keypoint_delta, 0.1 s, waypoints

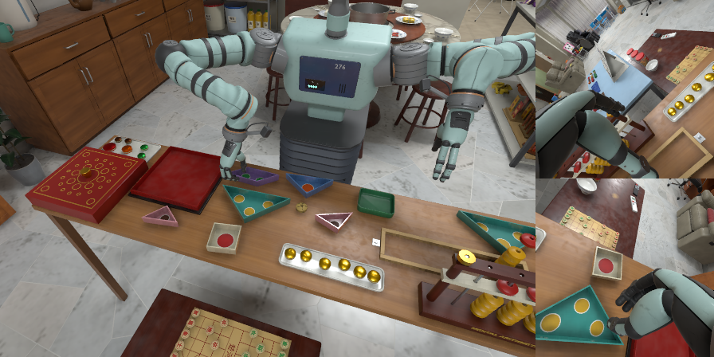R -86 565 602, 24 94 24, -67 34 -66, 18, tips 13 24 104, 18 54 105, 4 55 105. L 370 425 487, 0 100 0, 31 0 95, 81, tips 13 10 103, 18 -89 104, 3 -90 105. Base. Camera 727, -1 70 72, 100 1 0

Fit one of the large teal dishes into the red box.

R476534493532485501521496506t500499500i500501500m500500500 L500500499 B500501500
